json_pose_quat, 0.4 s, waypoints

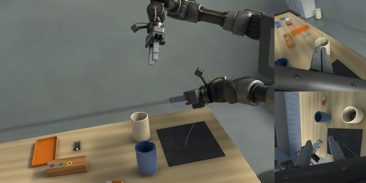R 614 -196 335, 39 61 -69, 6 -76 -64, 38. L 598 -64 213, 67 -68 -31, -74 -58 -34, 1. Camera 1014 904 812, -25 -85 -46, -93 34 -12
{"right": {"position": [0.614, -0.196, 0.335], "rotation": [0.341, -0.918, 0.039, -0.198], "gripper": 0.038}, "left": {"position": [0.598, -0.064, 0.213], "rotation": [0.126, 0.677, -0.443, 0.574], "gripper": 0.001}}

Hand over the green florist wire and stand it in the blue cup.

{"right": {"position": [0.623, -0.182, 0.333], "rotation": [0.370, -0.913, 0.060, -0.163]}, "left": {"position": [0.610, -0.060, 0.221], "rotation": [0.138, 0.616, -0.471, 0.616], "gripper": 0.005}}
